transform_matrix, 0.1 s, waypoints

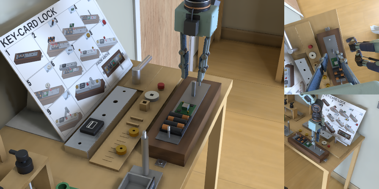R 358 -320 121, 1 0 -100, -98 20 -1, 32. Base. Camera 282 591 668, 19 -80 -56, -98 -21 -3
matrix: -0.205 -0.979 0.008 0.358 -0.979 0.205 0.000 -0.320 -0.001 -0.008 -1.000 0.121; gripper: 0.032
base: 0.000 0.000 0.000

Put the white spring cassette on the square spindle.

matrix: -0.204 -0.979 -0.006 0.402 -0.979 0.204 -0.001 -0.326 0.002 0.006 -1.000 0.118; gripper: 0.056
